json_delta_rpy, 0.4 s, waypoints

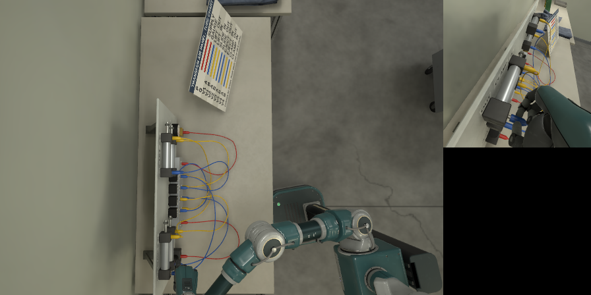R 702 -92 309, 38 10 -92, -25 -95 -20, 0, tips 17 37 105, 19 58 107, 7 45 63, -10 43 56, -20 38 54. Camera 467 -437 1320, -1 -7 -100, -98 18 0

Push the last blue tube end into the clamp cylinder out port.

{"arm": {"position": {"x": 11.0, "y": -2.2, "z": -0.2}, "rotation": {"roll": 0.1, "pitch": -0.1, "yaw": 0.0}, "thumb": {"thumb_x": 2.8, "thumb_y": 19.4, "thumb_z": -13.9}, "index": {"index_x": 3.7, "index_y": -19.3, "index_z": -13.2}, "middle": {"middle_x": 0.0, "middle_y": -0.4, "middle_z": 0.0}, "ring": {"ring_x": -0.1, "ring_y": 0.2, "ring_z": -0.4}, "little": {"little_x": 0.7, "little_y": 0.0, "little_z": 0.4}}}
